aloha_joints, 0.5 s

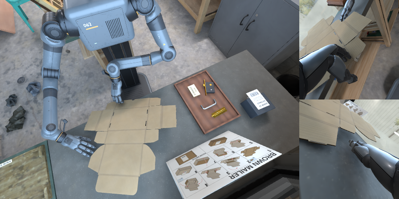R joints 5 39 -1 80 88 -56 -68, 552 -366 769, 21 21 -96, 66 69 29, 28, tips 57 103 74, 33 142 96, 6 152 102, -22 144 97. L joints 28 25 -94 116 -12 -86 77, 306 -74 799, 5 11 -99, -91 41 0, 60, tips 17 -8 124, 27 -85 125, 6 -84 124, -16 -85 121. Torso joints 693. Base. Camera 770 68 1690, -38 5 -92, 30 95 -7
[0.494, 0.438, -1.633, 2.032, -0.216, -1.507, 1.341, 0.62, 0.017, -0.008, 0.124, 0.027, -0.085, 0.125, 0.006, -0.084, 0.124, -0.016, -0.085, 0.121, 0.088, 0.688, -0.018, 1.392, 1.532, -0.982, -1.180, 0.29, 0.057, 0.103, 0.074, 0.033, 0.142, 0.096, 0.006, 0.152, 0.102, -0.022, 0.144, 0.097, 0.693, 0.000, 0.000, 0.000]

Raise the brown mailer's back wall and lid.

[0.493, 0.440, -1.629, 2.029, -0.205, -1.501, 1.339, 0.63, 0.017, -0.008, 0.124, 0.027, -0.084, 0.125, 0.006, -0.087, 0.125, -0.016, -0.085, 0.121, 0.237, 0.592, -0.154, 1.339, 1.413, -0.921, -1.095, 0.29, 0.058, 0.103, 0.074, 0.034, 0.142, 0.096, 0.006, 0.153, 0.101, -0.022, 0.144, 0.097, 0.693, 0.000, 0.000, 0.000]
